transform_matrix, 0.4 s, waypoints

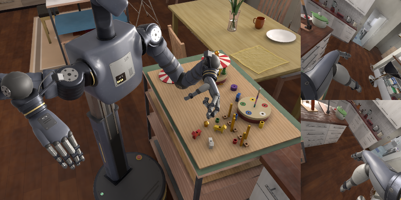R 304 -408 1329, 0 0 -100, 100 0 0, 96, tips 15 -12 123, 21 106 124, 4 106 125, -13 107 122, -28 104 102. L 456 65 1227, -19 -90 -39, -98 18 8, 96, tips 15 12 123, 23 -106 124, 6 -106 125, -10 -40 66, -21 -39 60. Base. Camera 796 -569 1903, -51 54 -67, 76 65 -5
right matrix: 0.000 1.000 0.000 0.304 1.000 0.000 0.001 -0.408 0.001 0.000 -1.000 1.329; gripper: 0.096; thumb: 0.015 -0.012 0.123; index: 0.021 0.106 0.124; middle: 0.004 0.106 0.125; ring: -0.013 0.107 0.122; little: -0.028 0.104 0.102
left matrix: -0.003 -0.981 -0.194 0.456 -0.400 0.179 -0.899 0.065 0.917 0.075 -0.393 1.227; gripper: 0.096; thumb: 0.015 0.012 0.123; index: 0.023 -0.106 0.124; middle: 0.006 -0.106 0.125; ring: -0.010 -0.040 0.066; little: -0.021 -0.039 0.060
base: 0.000 0.000 0.000

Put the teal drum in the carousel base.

right matrix: 0.000 1.000 0.000 0.304 1.000 0.000 0.000 -0.409 0.000 0.000 -1.000 1.329
left matrix: 0.141 -0.987 0.071 0.444 -0.459 -0.129 -0.879 0.197 0.877 0.092 -0.472 1.145; middle: 0.005 -0.106 0.125
